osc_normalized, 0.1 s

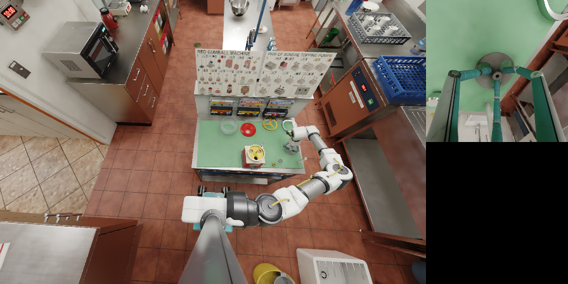R 497 -633 910, 1 -31 -95, 1 -95 31, 31, tips 0 -22 199, 19 11 199, -19 11 200. Base. Camera 34 -9 2025, 40 3 -92, 6 -100 -1

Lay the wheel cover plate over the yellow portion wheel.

[0.000, 0.000, 0.000, 0.000, 0.000, 0.000, 0.76, 0.000, 0.007, 0.000, -0.007, -0.004, 0.000, 0.006, -0.003, 0.000, 0.000, 0.000, 0.000]
